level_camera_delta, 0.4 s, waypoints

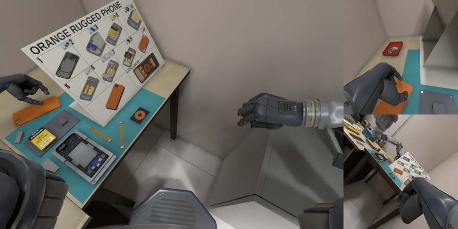R 204 381 227, -37 89 27, -88 -43 20, 0, tips 21 44 80, 17 48 124, 6 43 74, -10 40 66, -22 39 60. L -479 431 366, 41 91 1, 0 1 -100, 20, tips 15 -22 124, 15 -71 125, 7 -43 74, -10 -40 66, -21 -39 59. Base. Head 6 56. Camera 488, 0 83 56, 100 0 0

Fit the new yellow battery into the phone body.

R500500500500500500500t500500500i500500500m500499500r500500500l500500500 L502501455499515499501t500500500i500500500m500500500r500500500l500501499 B500500500 E499500
